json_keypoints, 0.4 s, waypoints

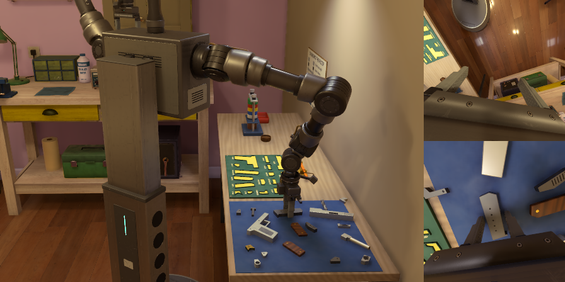R 194 -481 9, 0 0 -100, -75 -66 0, 45. L 366 429 578, 0 0 -100, 0 100 0, 110. Base. Camera -1204 -1049 863, 78 51 -36, 54 -84 0
{"right": {"points": [193.5, -480.8, 129.3, 217.9, -459.6, 9.3, 169.3, -502.4, 9.3]}, "left": {"points": [365.2, 429.2, 697.8, 365.7, 494.4, 577.9, 365.4, 364.4, 577.7]}, "base": [0.0, 0.0, 0.000]}

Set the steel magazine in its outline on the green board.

{"right": {"points": [194.0, -482.1, 129.0, 209.9, -467.2, 9.1, 177.8, -495.5, 9.0]}, "left": {"points": [365.5, 429.0, 697.7, 365.9, 494.3, 577.8, 365.6, 364.3, 577.6]}, "base": [-0.1, 0.0, 0.001]}
